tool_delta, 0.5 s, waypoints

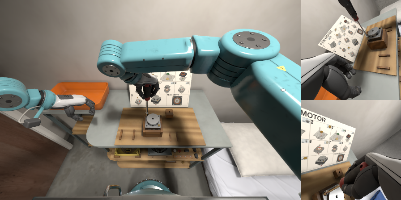R -13 311 317, -1 100 3, 87 0 49, 18, tips 15 29 123, 23 62 125, 6 61 123. L -287 373 255, 1 100 -1, -64 0 -76, 31, tips 15 -24 124, 24 -70 125, 6 -70 125. Base. Head 0 47. Camera 575, 0 73 68, 100 0 0

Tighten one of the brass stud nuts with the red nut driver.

R498498502496500593485t501513496i499492498m500495498 L500500500500500500499t499500500i500500500m500500500 B500500500 E501500
